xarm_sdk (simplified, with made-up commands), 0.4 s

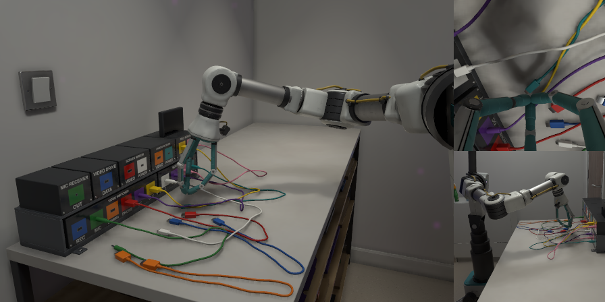R 644 -253 54, 28 14 -95, -66 75 -8, 0, tips 0 -4 199, 6 4 199, -5 4 200. Base. Camera 199 548 393, 37 -89 -25, -93 -38 -1
arm.set_servo_cartesian([644.4, -252.5, 53.8, -175.0, 17.3, -137.1])
arm.set_gripper_position(0)
arm.move_thumb(0.0, -4.1, 198.8)
arm.move_index(6.5, 4.4, 198.5)
arm.move_middle(-4.6, 4.5, 199.6)
base.move(0.0, 0.0, 0.0)

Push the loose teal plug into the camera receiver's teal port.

arm.set_servo_cartesian([644.2, -251.3, 53.7, -175.2, 17.4, -138.5])
arm.move_thumb(0.0, -0.9, 197.8)
arm.move_index(4.6, 3.2, 198.0)
arm.move_middle(0.2, 1.5, 197.7)
